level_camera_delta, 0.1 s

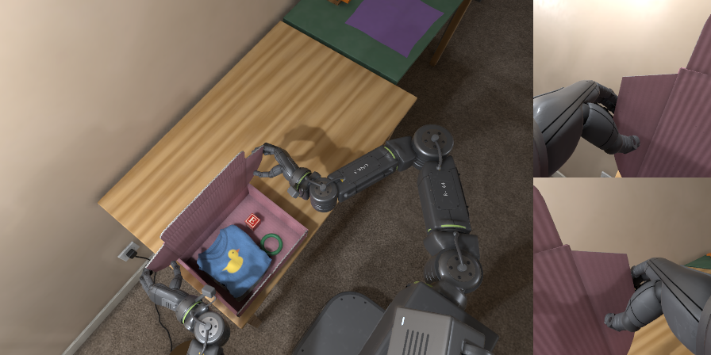R -62 911 437, -90 42 11, -3 -30 95, 40, tips 12 13 104, 18 67 105, 3 65 105, -11 66 102, -24 68 92. L -287 912 167, -27 42 86, 94 30 14, 41, tips 13 -13 104, 17 -67 105, 3 -66 105, -11 -66 102, -24 -68 92. Base. Camera 1116, -4 92 40, 100 4 0

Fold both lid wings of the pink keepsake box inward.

R501500494499498499499t500500500i500498500m500500500r500500500l500500500 L507500499499502498499t500500500i500503499m500500500r500500500l500500500 B500500500
